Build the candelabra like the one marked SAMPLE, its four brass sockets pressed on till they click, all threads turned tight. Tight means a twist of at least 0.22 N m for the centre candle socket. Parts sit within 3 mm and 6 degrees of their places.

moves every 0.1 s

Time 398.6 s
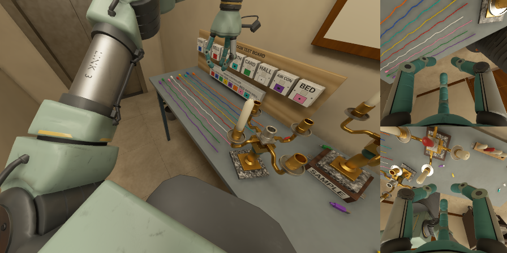C547 R635516274499600499529499404033t500475646i522513646m479513646e614488215 L526547371497600499551501414036t500526647i522487646m478487647e472503331

R565512472500490499500e512512501
R562516472499490499500e516518503
R558522472499490500500e519522502
R554528473499490500500e522527500
R548535475500490500500e524530496
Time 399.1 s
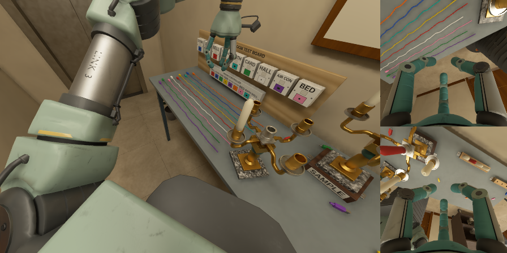C547 R659525264499600499542499409033t500475646i522513646m479513646e620494213 L526547371497600499551501414036t500526647i522487646m478487647e472503331

R543541477500490499500e524533493
R538549479500490499500e526538489
R534554481500490499500e526542488
R531559483500490500500e525545486
R528562485500490500500
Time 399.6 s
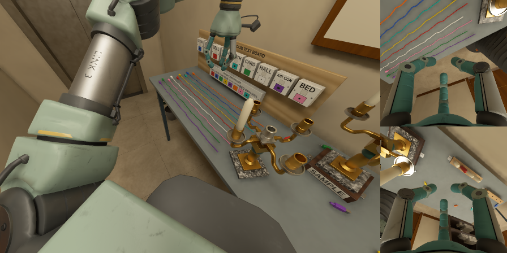C547 R675546256499600498554499416033t500475646i522513646m479513646e630509208 L526547371497600499551501414036t500526647i522487646m478487647e472503331

R524562487500491500500
R522562488501491499500
R521561489501492499500
R520560490501493499500
R520558492501494500500
